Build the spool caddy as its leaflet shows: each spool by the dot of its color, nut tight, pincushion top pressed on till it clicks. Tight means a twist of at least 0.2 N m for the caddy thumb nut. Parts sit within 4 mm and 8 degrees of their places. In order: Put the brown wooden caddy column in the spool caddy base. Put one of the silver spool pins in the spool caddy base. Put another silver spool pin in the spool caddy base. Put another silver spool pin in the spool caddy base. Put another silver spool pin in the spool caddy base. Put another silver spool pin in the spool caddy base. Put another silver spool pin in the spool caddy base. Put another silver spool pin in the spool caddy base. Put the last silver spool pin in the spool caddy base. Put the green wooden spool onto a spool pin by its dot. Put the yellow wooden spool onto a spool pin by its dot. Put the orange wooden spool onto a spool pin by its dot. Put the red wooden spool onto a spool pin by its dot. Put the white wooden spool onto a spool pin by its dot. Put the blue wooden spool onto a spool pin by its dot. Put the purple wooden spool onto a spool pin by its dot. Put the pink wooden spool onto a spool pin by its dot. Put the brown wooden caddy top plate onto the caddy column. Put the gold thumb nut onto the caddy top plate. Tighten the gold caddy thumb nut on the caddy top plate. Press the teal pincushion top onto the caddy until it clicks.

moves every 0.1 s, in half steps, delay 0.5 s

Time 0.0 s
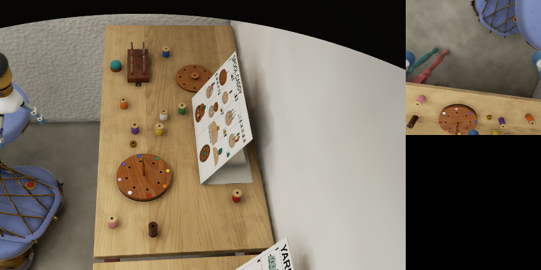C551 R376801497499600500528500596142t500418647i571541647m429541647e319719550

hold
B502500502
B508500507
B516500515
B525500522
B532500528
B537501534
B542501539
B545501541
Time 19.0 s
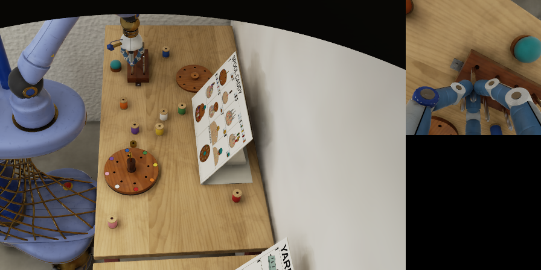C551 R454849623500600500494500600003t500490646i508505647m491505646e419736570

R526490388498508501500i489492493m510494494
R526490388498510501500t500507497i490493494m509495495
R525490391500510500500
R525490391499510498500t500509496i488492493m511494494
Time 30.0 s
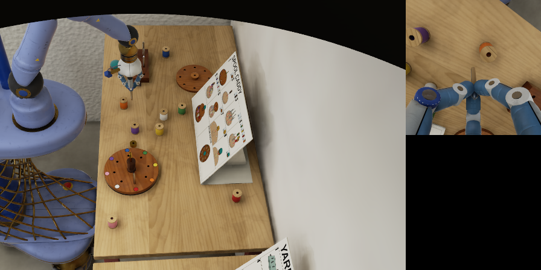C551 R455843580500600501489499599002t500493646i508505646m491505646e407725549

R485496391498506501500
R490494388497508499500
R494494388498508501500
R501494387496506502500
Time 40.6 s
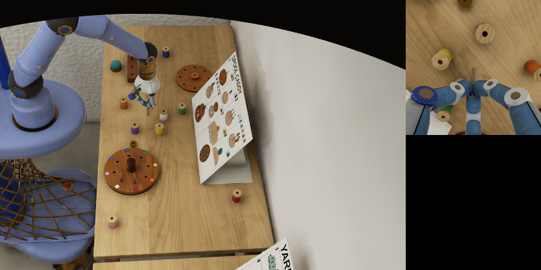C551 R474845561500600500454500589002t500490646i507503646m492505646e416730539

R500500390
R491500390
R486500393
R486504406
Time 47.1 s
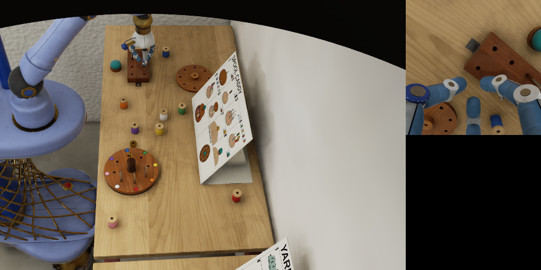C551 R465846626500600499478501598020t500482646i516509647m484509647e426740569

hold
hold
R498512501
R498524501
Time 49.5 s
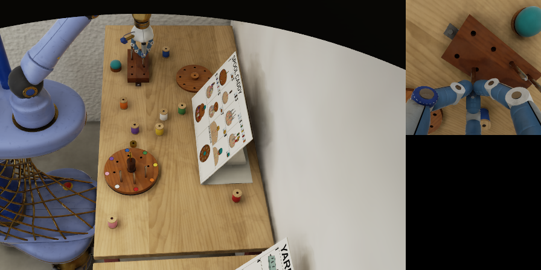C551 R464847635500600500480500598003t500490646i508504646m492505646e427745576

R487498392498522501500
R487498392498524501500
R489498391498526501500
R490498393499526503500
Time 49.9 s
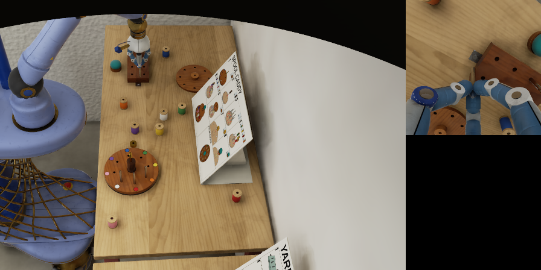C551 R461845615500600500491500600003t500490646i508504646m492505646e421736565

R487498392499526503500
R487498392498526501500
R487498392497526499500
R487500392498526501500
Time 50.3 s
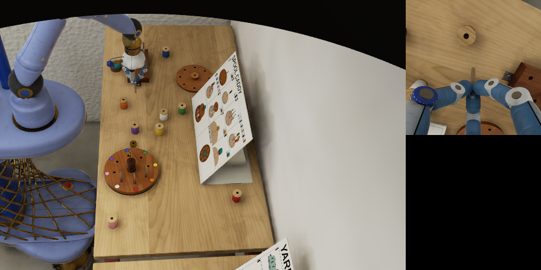C551 R459845594501600500506500600003t500490646i508504646m492505646e413728554

R488500389498526501500
R488498389498526501500
R488498394498524501500
R487498392498524501500
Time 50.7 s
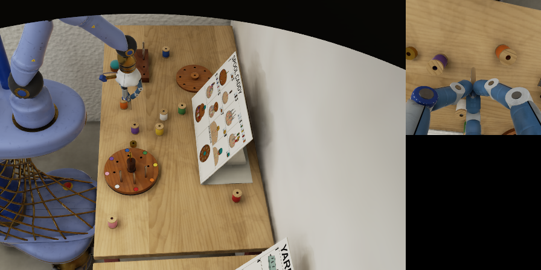C551 R455845569500600501528499596003t500490646i508504646m492505646e404724546

R486500390498522501500
R487500392498522501500
R489500391498520501500
R489502395497518499500
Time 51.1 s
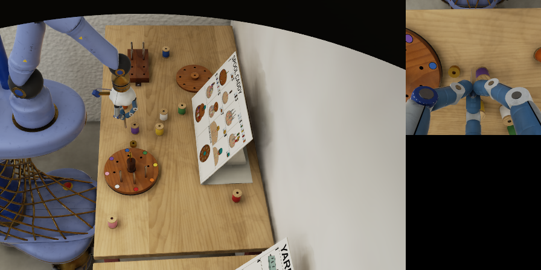C551 R452845546500600501545499589003t500490646i508504646m492505646e398722541

R489506409497514499500
R491510426498510501500
R495514451
R496516471
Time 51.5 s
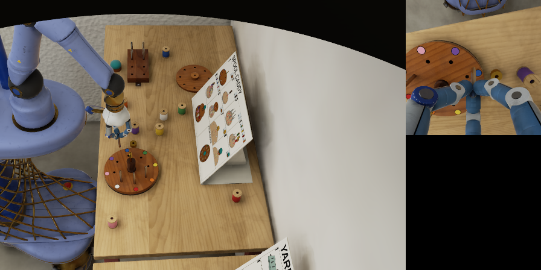C551 R449845523500600501560499580003t500490646i508504646m492505646e396722536

R499510489
R500504496497500499500
R502500499
hold
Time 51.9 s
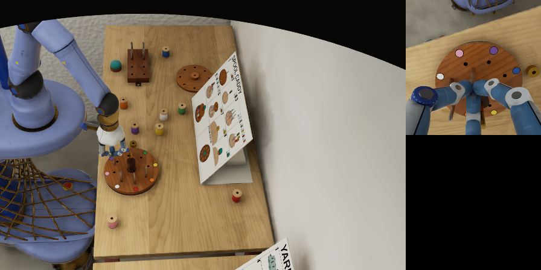C551 R447846505500600501567499574003t500490646i508504646m492505646e398723530

hold
hold
hold
R501498502
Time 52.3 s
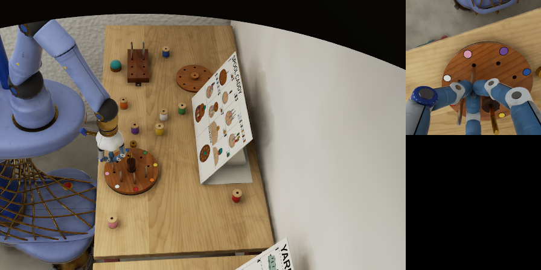C551 R447848502500600500567500574003t500490646i508504646m492505646e400724528

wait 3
R501510502499500503500
R502518504497500504500
R502520504
R498516501
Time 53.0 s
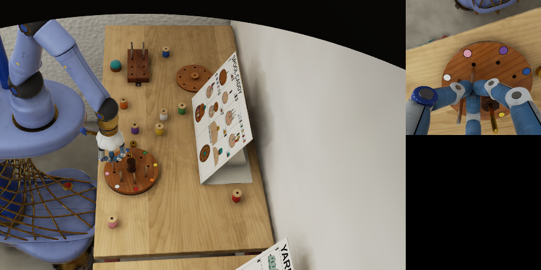C551 R447848503500600500567500574003t500490646i508504646m492505646e400724528

R499514498
R500514500
R500514500
R500514500
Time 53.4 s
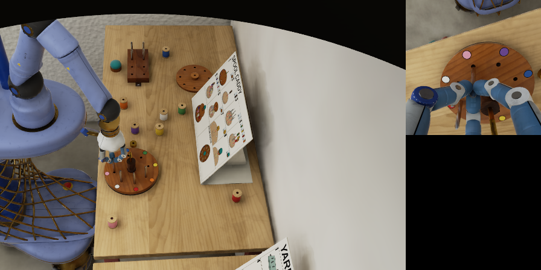C551 R447851503498600499567502574003t500490646i508504646m492505646e402725527

hold
hold
hold
R500502500t500507497i491495495m509494495
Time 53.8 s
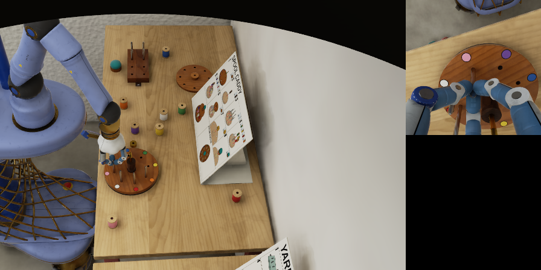C551 R447854503499600499567502574003t500490646i508504646m492505646e404726526

R500506500t500502499i497498498m503498498
Rt500499500i501500500m499500500
Rt500499500i501501500m499501500
Rt500498500i501501500m498501500
Rt500498500i502501500m498501500
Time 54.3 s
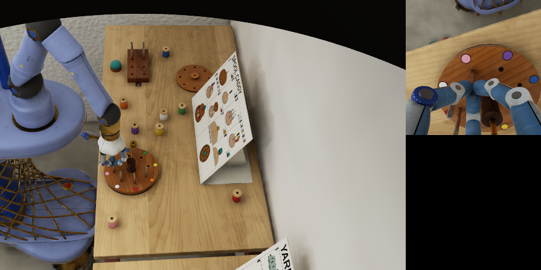C551 R447855503499600499567502574003t500490646i508504646m492505646e406727525

Rt500497500i502501500m498501500
R500496500t500498500i503502500m498501500
R500480500i503502500m498501500
R499460503t500499500
R497450517501498502500
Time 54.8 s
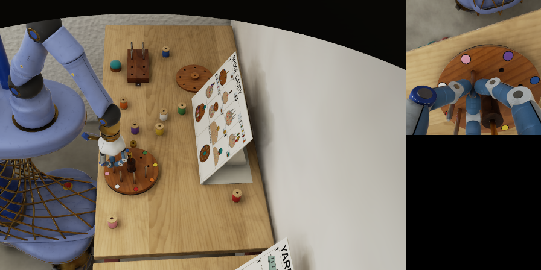C551 R447856503499600499567502574007t500488646i510505646m490506646e406727525

R495450534501496502500m499501500
R490462564500492500500
R486474590500488500500t500497500i502502500m498502500
R485486607503486501500
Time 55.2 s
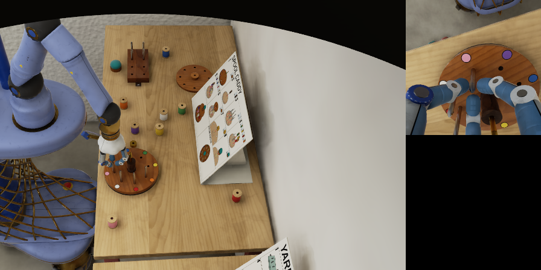C551 R447853503499600499567502574013t500485646i513507646m488507646e405726526

R483494612503484501500
R483500612503482501500
R483502612503482501500
R483504612503480501500
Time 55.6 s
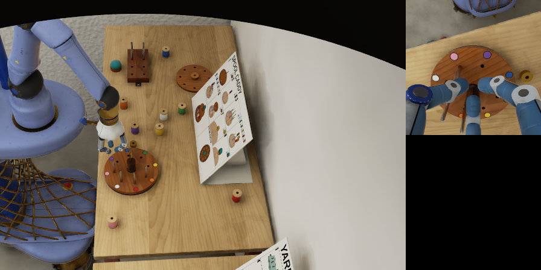C551 R446844513499600498564502577015t500485646i514507646m487508646e396722533

R483504612503478501500
R485504616503478501500
R489504614504480500500
R494504615504478500500
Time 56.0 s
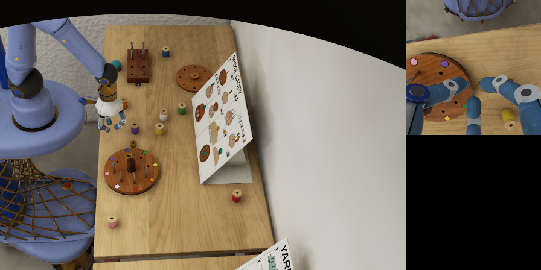C551 R442843536499600498554502584020t500482646i515509646m485509646e389720541

R498504615504478500500
R503506615503478501500
R506506614503478501500
R510504616503478501500
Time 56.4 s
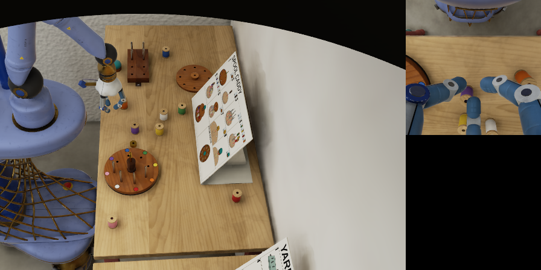C551 R439844560499600498540502591020t500482646i515509646m485509646e389720545

R515504616504478498500
R519504616504478498500e563530540
R519504612503480501500e560536543
R522504612503482501500e555540550
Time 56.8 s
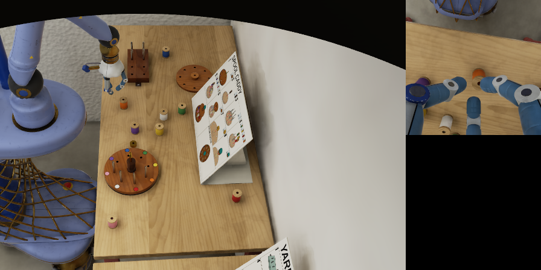C551 R439845584499600498526502597020t500482646i515509646m485509646e396721550

R522506612504482498500
R521504611504482498500
R519504607502484499500
R519504594502488499500
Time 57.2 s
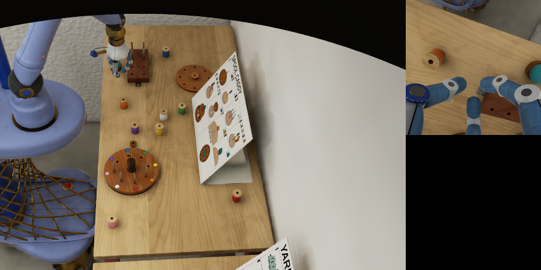C551 R442845605500600499512501599020t500482646i515509646m485509646e408727558

R516504579502492499500
R512504559
R508502541502498499500
R506500520
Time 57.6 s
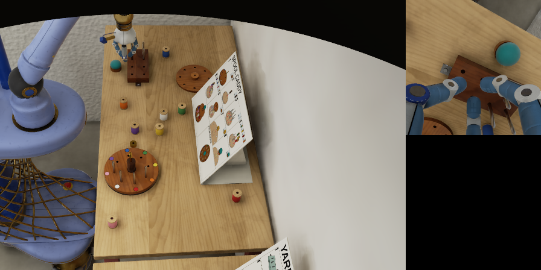C551 R448846631499600499497501600020t500482646i515509646m485509646e419736569

hold
R500500500
hold
hold
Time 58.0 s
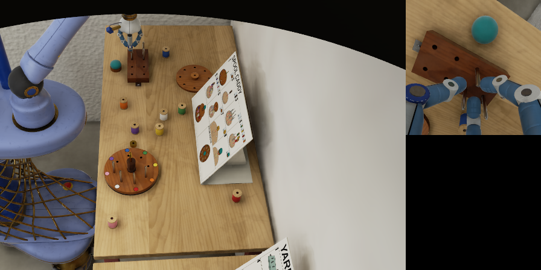C551 R451847646499600499492501600020t500482646i515509646m485509646e424745580

hold
R501512497
R499524498
R499532498
R500530500t500502500i498499500m501499500
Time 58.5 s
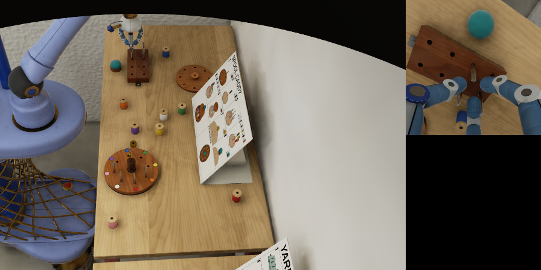C551 R451847648499600500491500600020t500482646i515509646m485509646e424746582

R500524500t500504500i496498500m503498500
R500518500
R500510500t500504500i496497500m503498500
Rt500504500i496497500m503498500
